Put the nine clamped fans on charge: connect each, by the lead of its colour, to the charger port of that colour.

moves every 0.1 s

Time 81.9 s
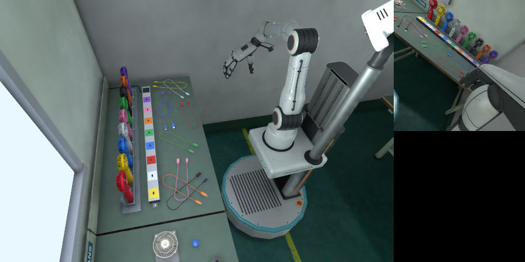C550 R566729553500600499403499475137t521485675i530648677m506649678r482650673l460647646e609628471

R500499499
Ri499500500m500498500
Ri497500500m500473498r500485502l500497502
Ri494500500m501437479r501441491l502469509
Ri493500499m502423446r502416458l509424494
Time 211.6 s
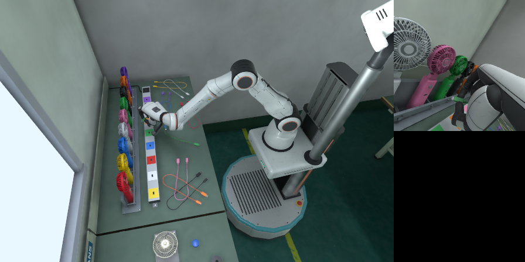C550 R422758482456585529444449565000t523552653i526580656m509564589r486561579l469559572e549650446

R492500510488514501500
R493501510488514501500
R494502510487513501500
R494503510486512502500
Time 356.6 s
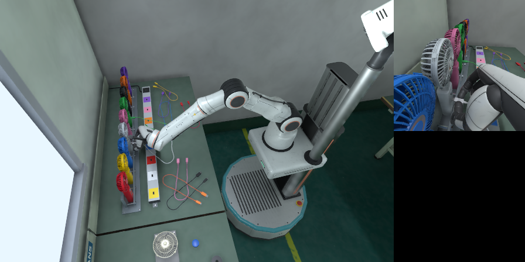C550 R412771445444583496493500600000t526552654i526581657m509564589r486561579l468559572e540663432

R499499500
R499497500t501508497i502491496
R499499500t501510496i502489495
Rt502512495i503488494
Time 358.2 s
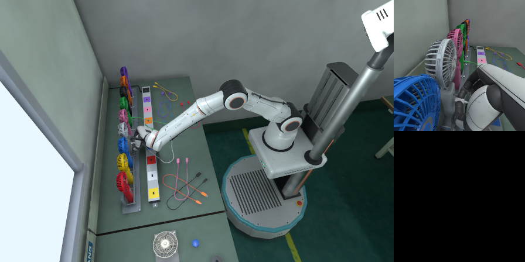C550 R411770444444583496493500600000t524554653i526580656m509564589r486561579l468559572e539664432

R495498498
R495498498
R494498498
hold
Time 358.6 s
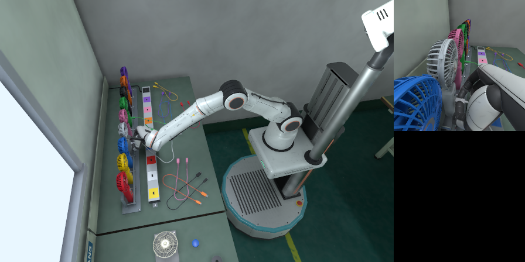C550 R410770444444583495492500600000t523554653i526580656m509564589r486561579l468559572e538665432

R494498497t504520489i505478487
hold
hold
hold
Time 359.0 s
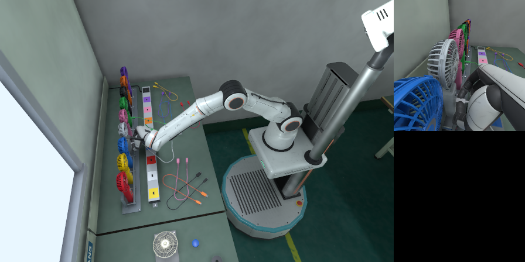C550 R410770444444583495492500600000t522554653i526581656m509564589r486561579l468559572e538665432

R498498498t505518491i504480488
R501498499t505515493i504482490
Rt504513494i503484492
Rt504512495i502486493
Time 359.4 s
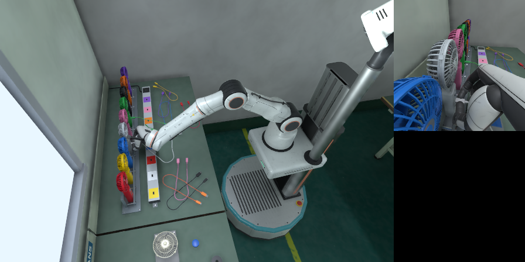C550 R410770444444583495492500600000t522554653i526580656m509564589r486561579l468559572e539664432

Rt504511495i503487493
Rt504510496
Rt503508497i502490495
Rt501503499i500496499
Rt499500500i499500500
Rt500499500i500501500
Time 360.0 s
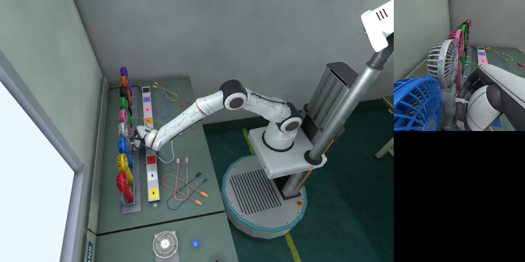C550 R410770444444583495492500600000t522553654i526582658m509564589r486561579l468559572e539664432

Rt500498500i499501499
Rt501497500i500501499
Rt501494500i499505499m500499502r500499502l500499502
Ri499506499m500499508
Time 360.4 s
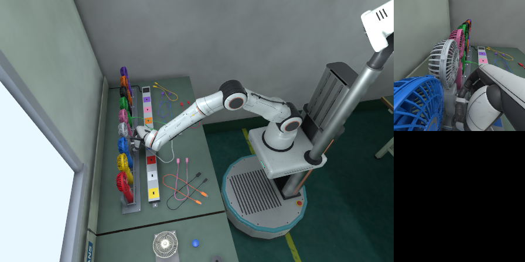C550 R410770444444583495492500600006t523548654i525586657m509563590r486561580l468559573e539665432

Rt501496501m500497511r500497508l501497507
Rt502497501i500501500m500498510r500498505l502496506
Rm500500508r500498509l502498508
Rt502498501m500500503r500499507
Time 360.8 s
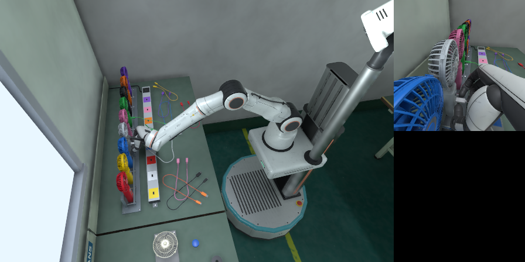C550 R410770444444583495492500600009t523545654i525589657m509561603r486558589l470555581e539665432

Rt502498501m500501503r500499506l500501504
R501498500l500500503
R501497500t502498501r500500502
R502494500t502498501m500500501r500500501l501500501
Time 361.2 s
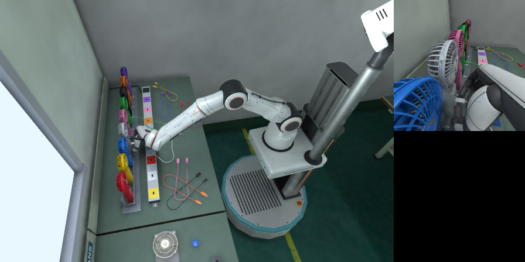C550 R410769444444583495492500600010t524544654i525589657m509562605r486557594l469555585e539664432

R503491500
R506487500
R511484501t500500501
R519479503t499501500
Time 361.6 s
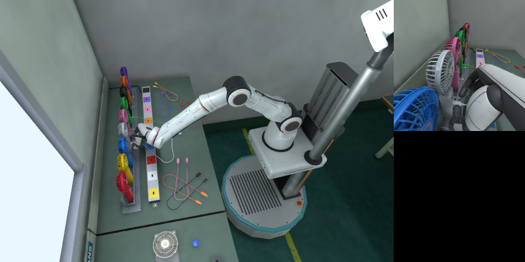C550 R414764444444583495492500600011t526543655i525589657m509561605r486557594l470556585e542660432

R527478504
R534480505
R534486505
R522492504
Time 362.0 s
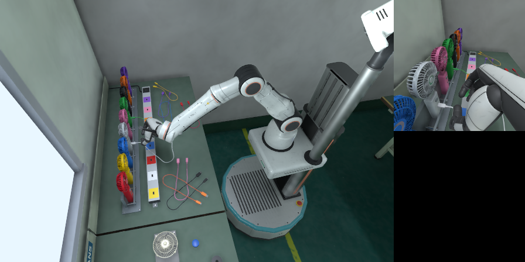C550 R426756446443582495492500600010t525544655i525589657m509561605r486557594l470556585e553648434

hold
R501501501
R501500500
R502497501
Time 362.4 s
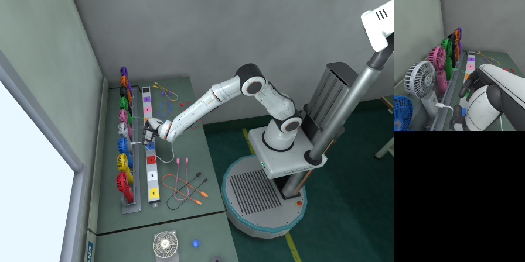C550 R428756446444583495492500600010t525544655i525589657m509561605r486557594l470556585e554647434

R505489503t500503499i500497499m500500499r500500499l500500499
R511483507500501499500t500501499i500499500m500500501r499500500l501500500
R524484513500501495500t500503499i500498499m499500500r500500499l500500499
R534492520501501491500t499500500i500500501m499500501r500500501l500500501
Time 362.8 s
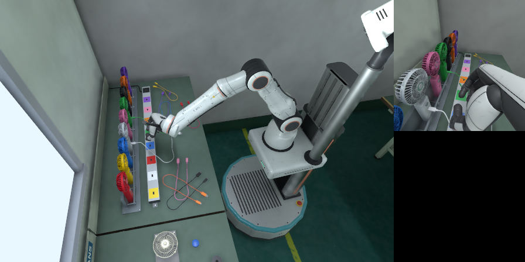C550 R433751449446584496493500600008t525546654i525588656m509561605r486557593l470556584e559643436

R539500523501502488500
R541508524501503485500
R541514524502504483500t500499500
R540518523502503483500i500500499
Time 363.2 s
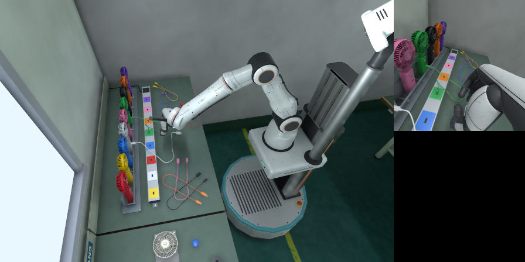C550 R454755461467594500497499600008t524545654i525588657m508561605r486557594l469556585e565638439

R539520523502503483500
R538522523502504483500
R536526521502504483500
R535530520502503484500
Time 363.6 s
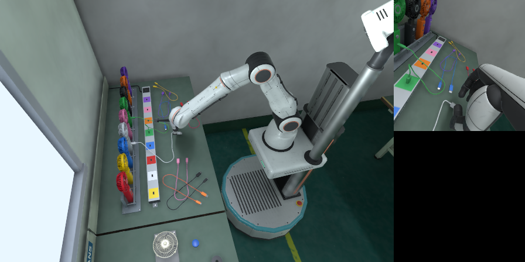C550 R471766471491600504502496600009t524545654i525588656m508561605r486557594l469556585e563639442

R529531517501502488500
R522529513501502492500
R514525508
R508520504500500498500
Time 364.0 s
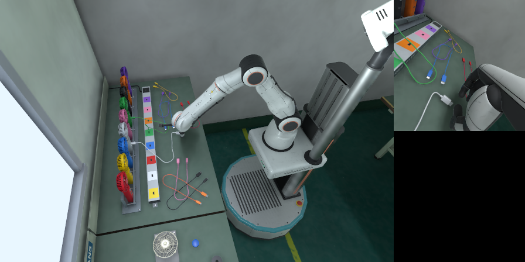C550 R479778476501600505503495600009t524545654i525588656m508561605r486557594l469556585e557643443

R503510501
hold
R501498500
hold
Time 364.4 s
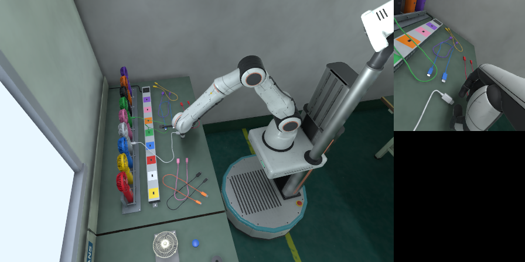C550 R480780476502600505503495600009t524545654i525588656m508561605r486557594l469556585e556644444

hold
hold
R497500504t501501500i500499500r500500499l501500499
R493500508t501505498i501496498m500501498r500500497l501500498
R491501509t500502500i500499500m500501500r500500499l501500500
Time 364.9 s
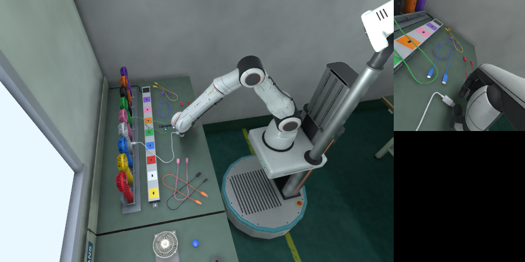C550 R478780478502600505503495600007t525546654i525587656m508561605r486557593l470556584e555645444

R491500508t500505498i500495498m500500497r500500498l500500498
R491500508t499499501i499500501m500500502r500500501l500500501
R492500509t500501500i500498500m501500500r500501500l500500499
R496504506t500497501i500502501m500500502r500500502l500500501
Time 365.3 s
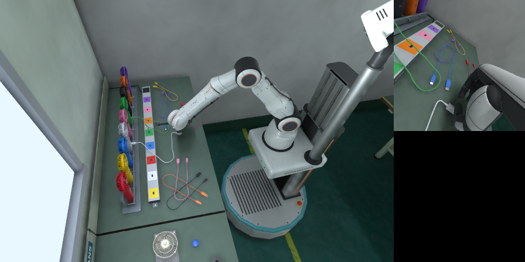C550 R474781482502600505503495600004t524549654i525586656m509561604r486557593l470556584e552647446

R499506502t500498501r500500501
R501507501
R501508503
R502508503
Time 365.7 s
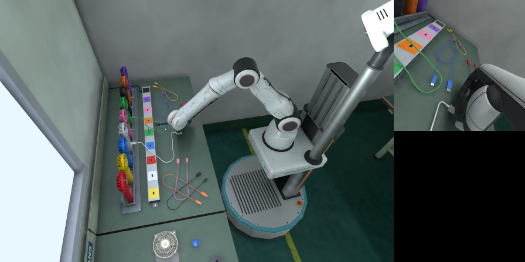C550 R473783483502600504503496600003t524550653i526587656m509561605r486557594l469556584e551649447

R502506502t500496502
R502502502
R502501501
R501494500t501499502
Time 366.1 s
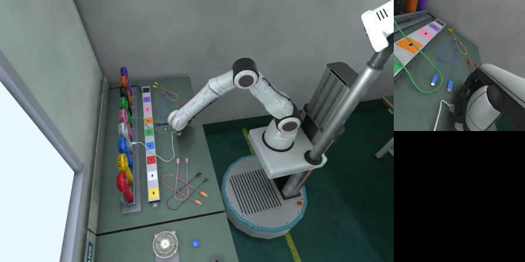C550 R473784484501600504503496600006t524547654i526587656m509561605r486557594l469556584e550649447

R502488498t501497502i499501500
R505489495t500499500
R508494493
R508497492i500501500
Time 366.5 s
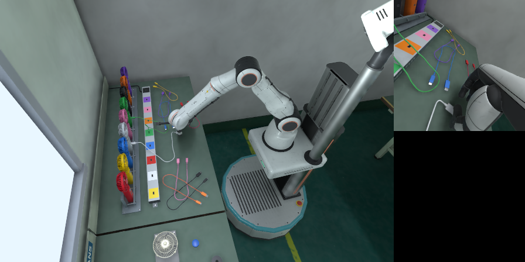C550 R475781482501600505503495600008t524545655i525587656m509561605r486557594l469556584e553647446

R509497492
R509497492
R509498493
R506499496
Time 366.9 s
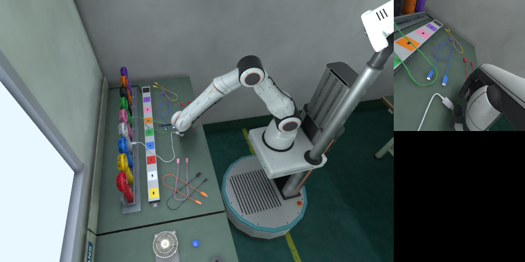C550 R479780478501600505503495600009t524545655i525588656m509561605r486557594l469556584e555645444

hold
hold
R501499500
R500499500
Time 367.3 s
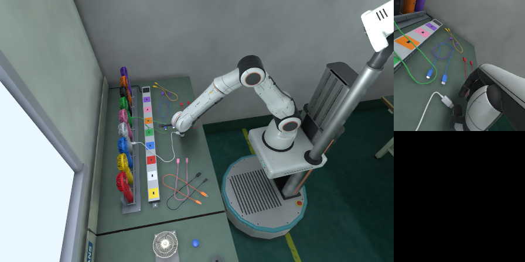C550 R479780478502600505503495600009t524545655i525588656m509561605r486557594l469556584e556645444

R497500499t500503499i500497499m500500499r500500499
R493501498t500502500i500498500m500500501r499500500
R491501498500500499500t500504499i500497499m500500499r500500499l501500499
R492501498t501507498i501494498m500500496r500500496l501501496
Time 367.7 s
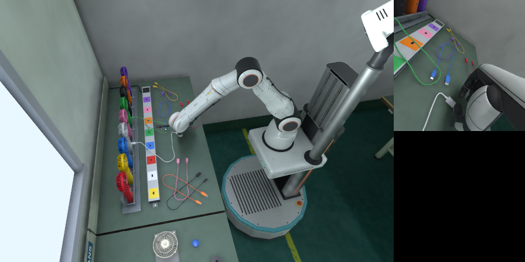C550 R476781477503600505503495600004t524548654i525586656m509561604r486557593l470556584e553646444

R491501498t500499500i500500501m500501501r500500501l501500501
R492502498500501500500i500502501r500500502
R496505499l500500502
R498507499l500500501
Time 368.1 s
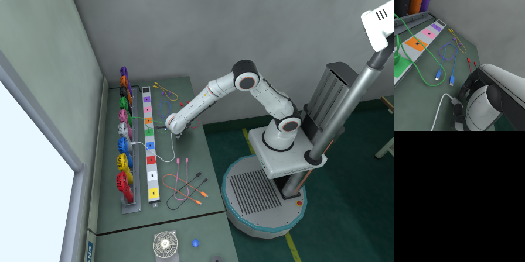C550 R473783476503600505504495600007t524547654i525587657m509562605r486557594l470556584e550649443

R500505495
R499501491
R498499489
R498499489
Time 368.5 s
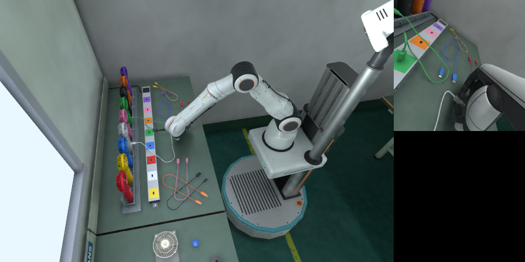C550 R472783473503600505504495600007t524546654i525587656m509562606r486557594l470556585e549650442

R499499491i499499500
R499497495
R499497495
R499499493i500499500
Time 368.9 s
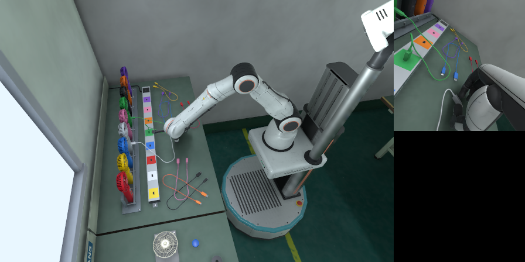C550 R471783470503600505504495600007t524546654i525587657m509562606r486557594l470556585e549650441

R499502494
R500505496
R500505497
R500503498
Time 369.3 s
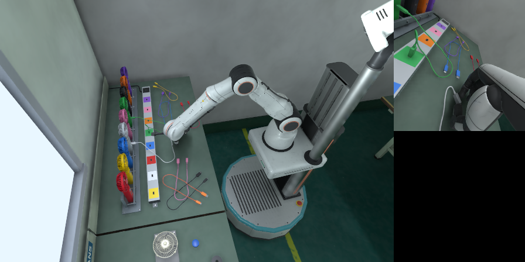C550 R471785468503600505504495600007t524546654i525587657m509562606r486557594l470556585e548652439

hold
R501498500
R501491501
R502486502t500499500i500501500
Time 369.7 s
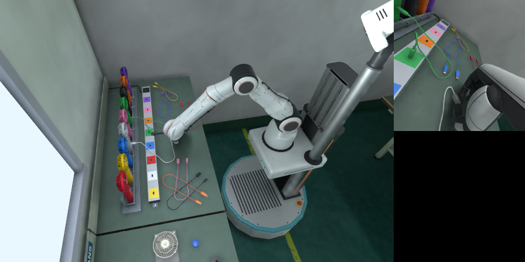C550 R470783468503600505504495600007t524546654i525587657m509562606r486557594l470556585e549651439

R506488504
R510495506
R512498506
R512498506
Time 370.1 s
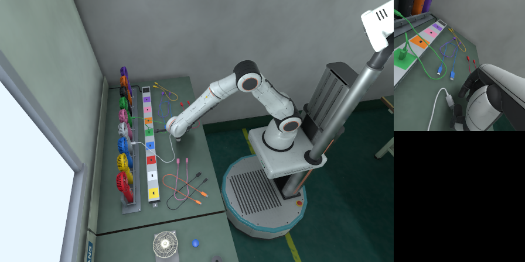C550 R475781470503600505504495600008t524545654i525588657m509562606r486557594l470556585e552648441

R511497506
R511497506
R507498504
hold
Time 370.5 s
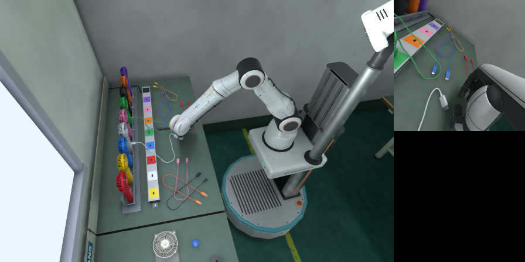C550 R478780472503600505504495600008t524545654i525588657m509562606r486557594l470556585e554645442

hold
R501490500501498501500
R501481500502496502500
R501480499506492500500
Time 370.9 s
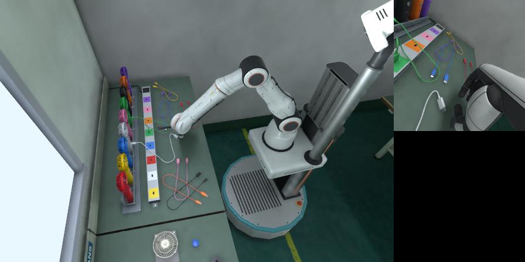C550 R478775472501600507499493600008t524545654i525588657m509562606r486557594l470556585e557643442

R500487499509489498500
R500491499511487497500
R501492499512486496500
R500493498511485496500
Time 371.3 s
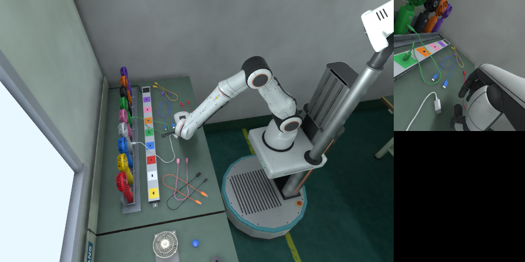C550 R478771473503597524478477595009t524545654i525588657m509562606r486557594l470556585e560642438

R500493499511485496500
R501494500512486497500
R501495500512486497500
R501495499511486496500
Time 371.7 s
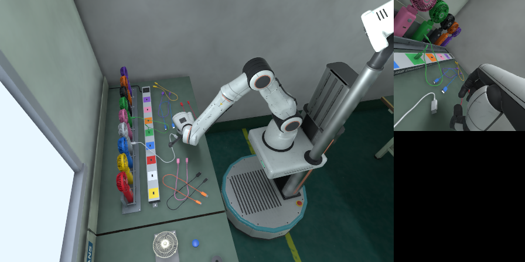C550 R477768473501591541456463582009t524545654i525588657m509562606r486557594l470556585e561641436

R501494499511486496500
R501495499511486496500
R501496499511486497500
R500495500511485497500
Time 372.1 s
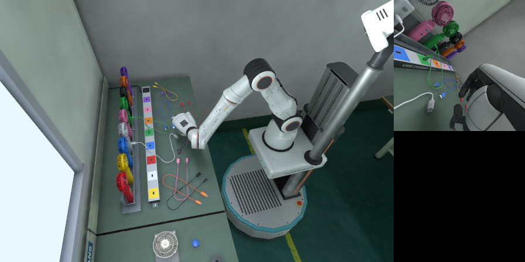C550 R477766474496582556437454563009t524545654i525588657m509562606r486557594l470556585e561641434

R501495500511485496500
R501494499511486496500
R501494499510486497500
R501495500510485497500
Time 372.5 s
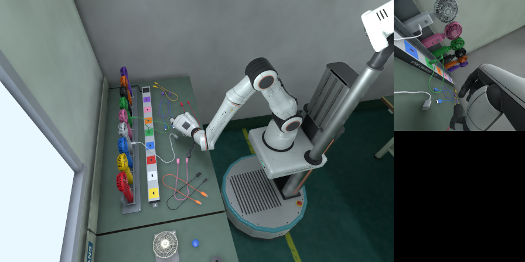C550 R476763474486573567423450539009t524545654i525588657m509562606r486557594l470556585e563640434

R501495500510485497500
R501494500510485498500
R501494500510484498500
R501494500510484498500
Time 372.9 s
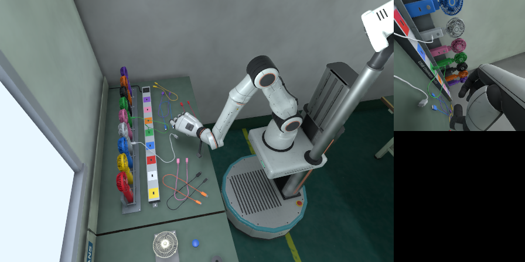C550 R476760474474563573415449514009t524545654i525588657m509562606r486557594l470556585e564639435

R501493500509484498500
R501493501509484498500
R500493501509484499500
R495492501508484500500
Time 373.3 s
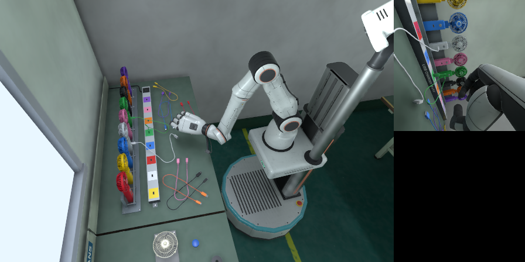C550 R474756474455552573414452482009t524545654i525588657m509562606r486557594l470556585e566638440

R490492502508484501500
R487492503508483502500
R487492503508483502500
R490491503508483502500
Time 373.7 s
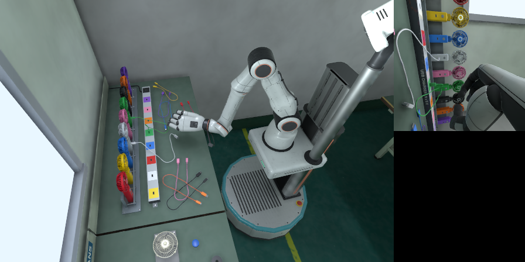C550 R468753474439543566422454458009t524545654i525588657m509562606r486557594l470556585e565638448

R493491502507483503500
R498491500506483503500
R501491499506482503500
R505491498507482503500
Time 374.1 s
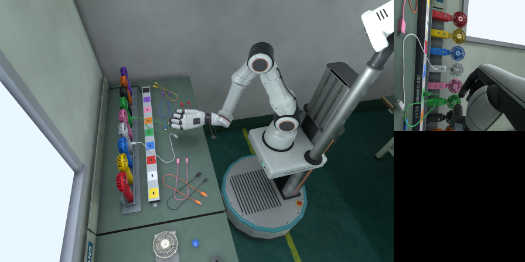C550 R466748472420533550441458432009t524545654i525588657m509562606r486557594l470556585e566638457

R509493497506483503500
R513498495505482502500
R515502494505482501500
R509505496505482501500
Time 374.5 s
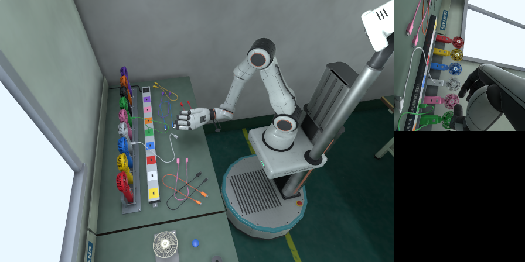C550 R471747468408527529463463415009t524545654i525588657m509562606r486557594l470556585e568639466

R502507499505482502500
R499508501506482503500
R499507501506482503500
R499506501506483503500
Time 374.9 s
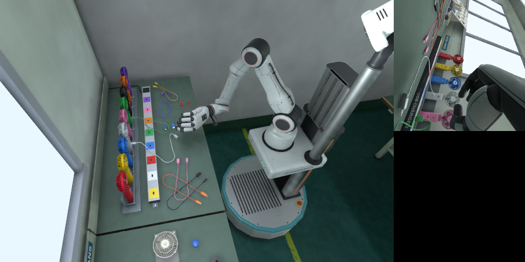C550 R471751466402521505489470405009t524545654i525588657m509562606r486557594l470556585e565644476

R499506501507483503500
R500506501507483504500
R500506501508483504500
R500505500508484503500
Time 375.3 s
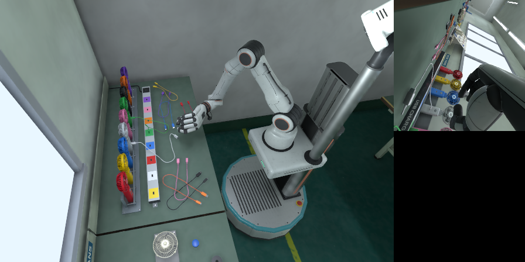C550 R471753465403515481516482403009t524545654i525588657m509562606r486557594l470556585e562650484

R499504500509484503500
R499504500509484503500
R500504500509485503500
R500504500509485503500
